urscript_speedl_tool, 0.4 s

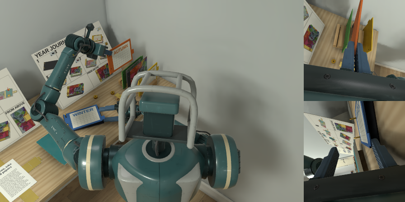R -219 1020 995, -99 17 2, 17 98 6, 64. L -196 795 1172, 52 62 58, 80 -13 -58, 4. Base. Camera 1071, 0 68 73, 100 0 0

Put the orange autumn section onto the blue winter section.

speedl(in_tool([0.008, -0.022, -0.134, 0.18, 0.03, -0.13]), a=5) # right
rq_move(185) # right
speedl(in_tool([-0.037, 0.073, -0.091, -0.36, -0.23, -0.25]), a=5) # left
rq_move(255) # left
set_base([0.000, 0.000, 0.000])
